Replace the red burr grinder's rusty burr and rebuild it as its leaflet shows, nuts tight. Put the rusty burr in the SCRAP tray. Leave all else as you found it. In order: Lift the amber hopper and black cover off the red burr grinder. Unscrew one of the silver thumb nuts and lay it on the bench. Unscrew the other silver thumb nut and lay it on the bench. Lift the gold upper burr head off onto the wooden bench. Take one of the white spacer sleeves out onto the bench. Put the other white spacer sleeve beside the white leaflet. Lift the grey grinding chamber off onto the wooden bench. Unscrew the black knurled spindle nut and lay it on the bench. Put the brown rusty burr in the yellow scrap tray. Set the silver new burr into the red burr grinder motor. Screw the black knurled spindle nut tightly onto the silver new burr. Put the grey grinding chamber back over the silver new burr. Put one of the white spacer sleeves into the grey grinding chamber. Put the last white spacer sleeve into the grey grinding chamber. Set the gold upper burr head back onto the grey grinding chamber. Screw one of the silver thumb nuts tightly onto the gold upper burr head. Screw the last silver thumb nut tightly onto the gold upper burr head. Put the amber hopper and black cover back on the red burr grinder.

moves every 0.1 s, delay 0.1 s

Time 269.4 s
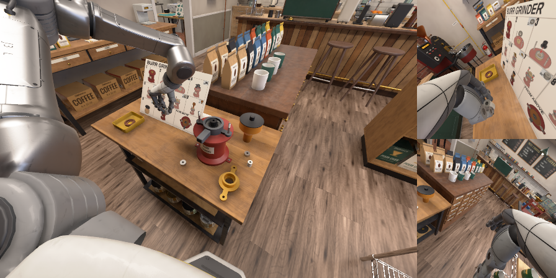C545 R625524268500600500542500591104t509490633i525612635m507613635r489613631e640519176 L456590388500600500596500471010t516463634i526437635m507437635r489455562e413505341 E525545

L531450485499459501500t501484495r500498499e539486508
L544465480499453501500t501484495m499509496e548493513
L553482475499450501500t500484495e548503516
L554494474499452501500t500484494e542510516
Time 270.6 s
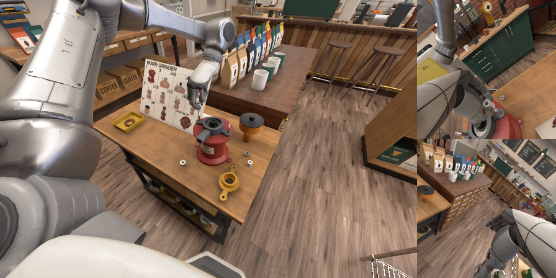C545 R625525268500600500542500591104t509490633i525612635m507613635r489613631e640519176 L491576371498600498554503584010t516463634i526437635m506437635r489453560e441505349 E525545

Lt500484495
Lt500484494
Lt500484494i498508497
Lt499484494
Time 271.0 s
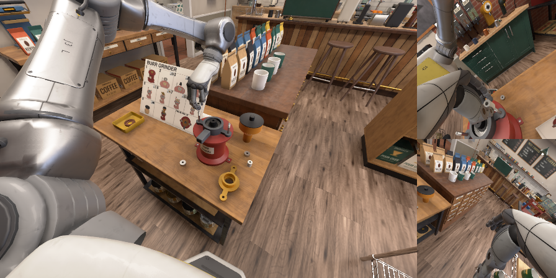C545 R625525268500600500542500591104t509490633i525612635m507613635r489613631e640519176 L491576371499600498554502584010t516463634i526437635m507437635r489453560e440506349 E525545

Lt499484495
Lt499484495
Lt499484495
Lt499484495
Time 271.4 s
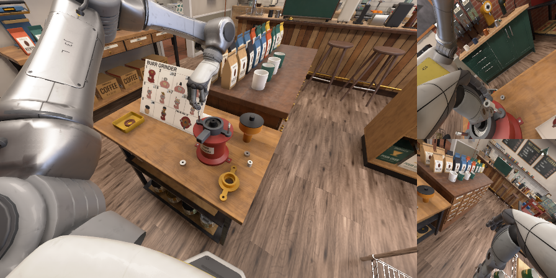C545 R625525268500600500542500591104t509490633i525612635m507613635r489613631e640519176 L491576371499600498554502584010t516463634i526437635m507437635r489453560e440506349 E525545

Lt499484495
L498502499t499484495
L498505499t499484495
L499507499t499484495
L499509499t499484495
L499509499t499484495
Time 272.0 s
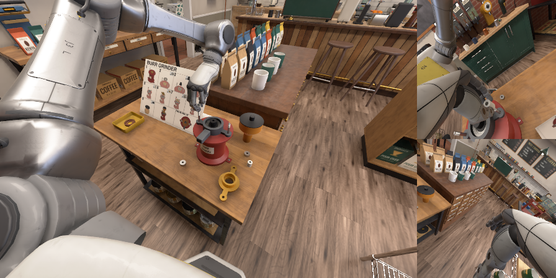C545 R625525268500600500542500591104t509490633i525612635m507613635r489613631e640519176 L491579371499600498554502584010t516463634i526437635m507437635r489453560e440507350 E525545

L499508499t499484495
L498506499t499484495
L497504500t499484495
L498502499t499484495
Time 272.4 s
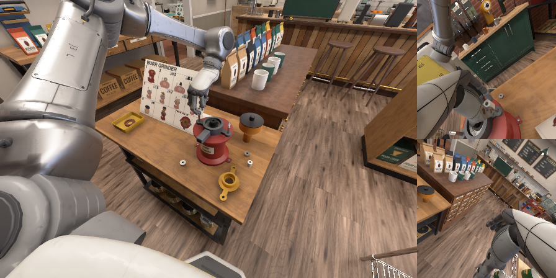C545 R625525268500600500542500591104t509490633i525612635m507613635r489613631e640519176 L491582371499600498554503584010t516463634i526437635m507437635r489453560e440508350 E525545

Lt498484495
L499501499t498484495
L500501499t498484495
Lt498484495
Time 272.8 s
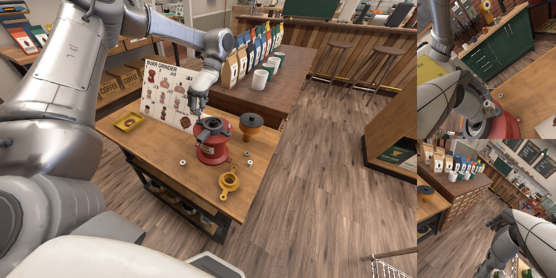C545 R625525268500600500542500591104t509490633i525612635m507613635r489613631e640519176 L491583371499600498554502584010t516463634i526437635m507437635r489453560e440509350 E525545

L500500500t498484495
L499500501t498484495
L498500501t498484495
L498501500t498484495
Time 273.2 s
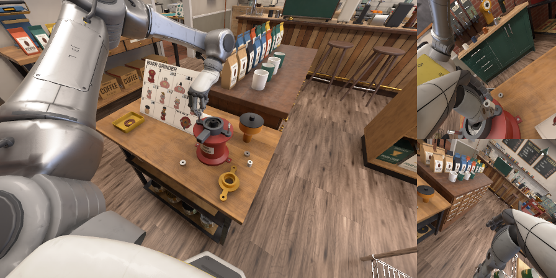C545 R625525268500600500542500591104t509490633i525612635m507613635r489613631e640519176 L491583371499600498554503584010t516463634i526437635m507437635r489453560e441509351 E525545

L498503499t498484495
L498503499t498484494
Lt498484494m500507497
Lt498484494
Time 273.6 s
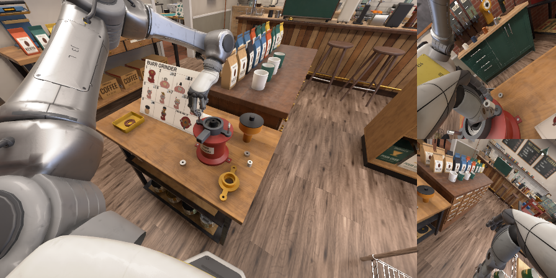C545 R625525268500600500542500591104t509490633i525612635m507613635r489613631e640519176 L491584371499600498554502584010t516463634i526437635m507437635r489453560e441509351 E525545

Lt497484494
Lt497484495
L499503499t497484495
L499509500t497484495
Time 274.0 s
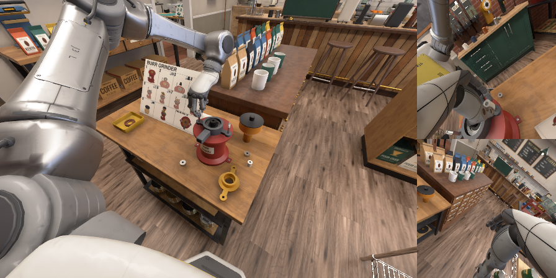C545 R625525268500600500542500591104t509490633i525612635m507613635r489613631e640519176 L491584371499600498554502584010t516463634i526437635m507437635r489453560e441510351 E525545

L499512500t497484495
L499512499t497484495e505504502
L498509499t497484495
Lt497484494
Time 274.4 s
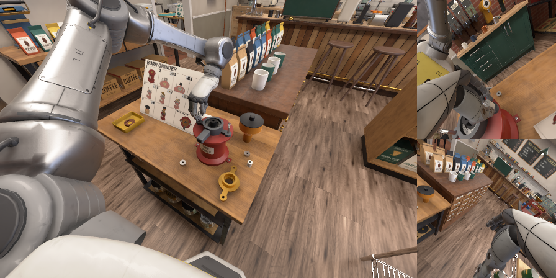C545 R625525268500600500542500591104t509490633i525612635m507613635r489613631e640519176 L491589371499600498554503584010t516463634i526437635m507437635r489453560e441511351 E525545

Lt497484494
Lt497484494
Lt497484495
Lt498492498i499504499m500504499
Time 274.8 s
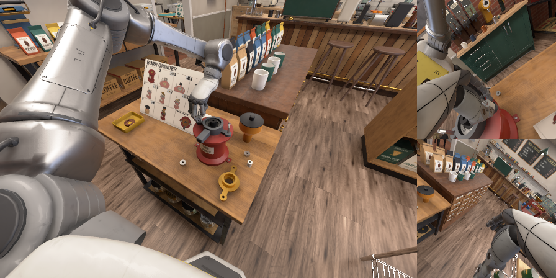C545 R625525268500600500542500591104t509490633i525612635m507613635r489613631e640519176 L491590371499600498554502584010t516463634i526437635m507437635r489453560e441511351 E525545

L499500499500499500500t500500501i500501500m500501500
Lt500501500i500499500m500499500
hold
L499499500t500500499i500499500m500499500
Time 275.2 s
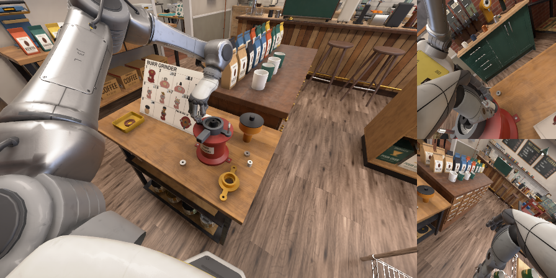C545 R625525268500600500542500591104t509490633i525612635m507613635r489613631e640519176 L491590371499600498554503584013t516465635i526436635m507436635r489453560e441511351 E525545

Lt500501500i500499500m500498500
Lt499504500i500495500m500494500
Lt499507500i500491500m500490500r500502505
L499495499r500503507
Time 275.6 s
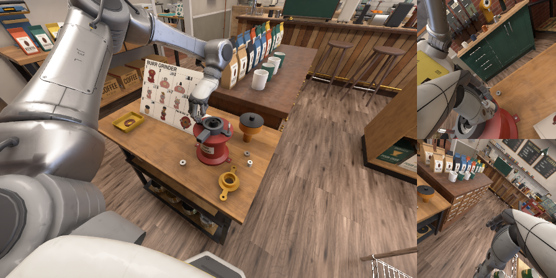C545 R625525268500600500542500591104t509490633i525612635m507613635r489613631e640519176 L491590371499600498554503584017t516467634i526434635m507433635r489453560e441511351 E525545

L499487499i500496500m500497500r500503507
L498478499t500501500r500501506
L498470499500501500500
L502471498500502500500
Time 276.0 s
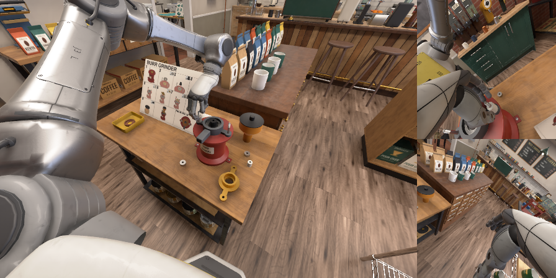C545 R625525268500600500542500591104t509490633i525612635m507613635r489613631e640519176 L491585371499600498554503584030t515472634i526426635m507426635r489457569e441509350 E525545

L508478495500503500500r500500501
L520487489500503500500
L535492481500504500500e528494499
L547495476501506500500e540495499
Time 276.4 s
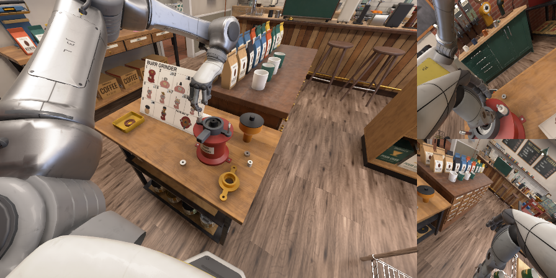C545 R625524268500600500542500591104t509490633i525612635m507613635r489613631e640519176 L498575367499600498558502582030t515472634i526426635m507426635r489457571e447504349 E525545

L553497472501506499500e545499499
L554500471500506499500e547503498
L554503472500506499500e550505496
L552511473500506499500e550510495
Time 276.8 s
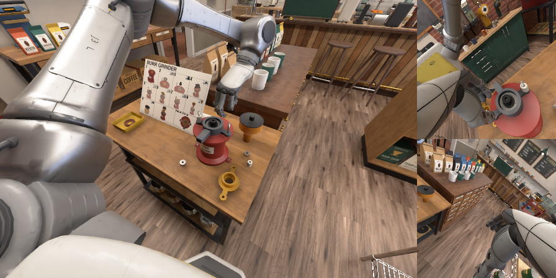C545 R625525268500600500542500591104t509490633i525612635m507613635r489613631e640519176 L518574357499600499564502577030t515472634i526426635m507427635r489457571e462503348 E525545

L548522474500507499500e549517495
L539535478500508499500e543524497
L528547485500508498500e535529499
L516557491500507498500
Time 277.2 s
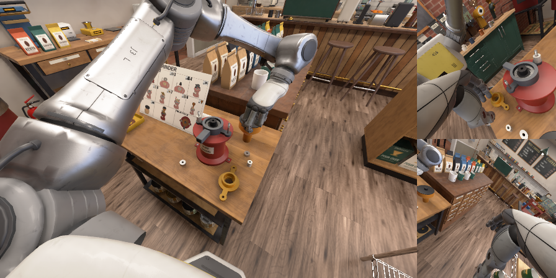C545 R625525268500600500542500591104t509490633i525612635m507613635r489613631e639519176 L539584346498600499572502569030t515472634i526426635m507427635r489457571e482510346 E525545

L505561496501506498500
L499560499501506499500
L497557500501506499500
L498547500501504499500
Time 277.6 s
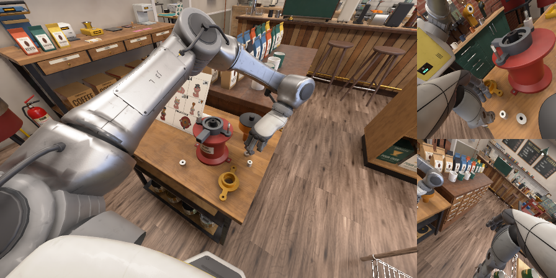C545 R624525268500600500542500591104t509490633i525612635m507613635r489613631e640519176 L544609344499600499579501562030t515472634i526426635m507427635r489457571e491525347 E525545

L499531499
L499516499500501499500
L498506499
hold
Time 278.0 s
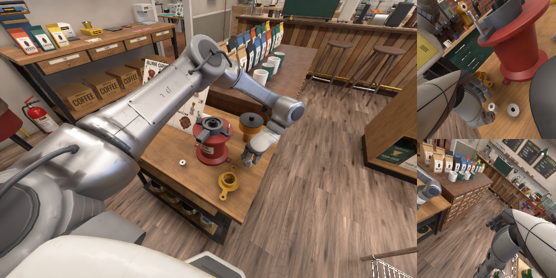C545 R624525268500600500542500591104t509490633i525612635m507613635r489613631e639519176 L544625344500600500581500559030t515472634i526426635m507427635r489457571e494534347 E525545

hold
hold
L500503500e505503498
L500508500e506507498
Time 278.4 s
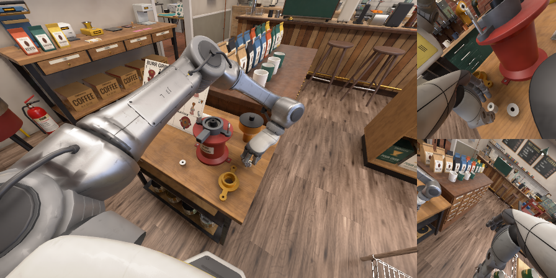C545 R624525268500600500542500591104t509490633i525612635m507613635r489613631e640519176 L544626344500600500581500558030t515472634i526426635m507427635r489457571e494535347 E525545

L499511500e504510499
L498510500e504508499
L499505500
hold
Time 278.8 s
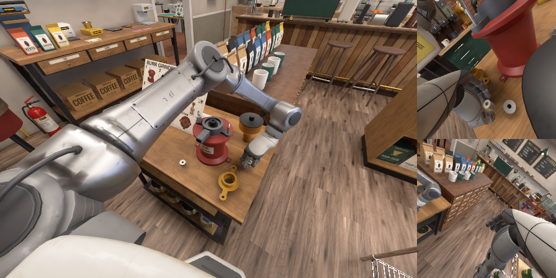C545 R624525268500600500542500591104t509490633i525612635m507613635r489613631e639519176 L544630344500600500581500558030t515472634i526426635m507427635r489457571e495537347 E525545

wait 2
L498499499t501497500i499503500m500504500
Lt501493500i499507500m500507500
Lt502491500i500510500m500510500
Lt501491500i500505500m500505500
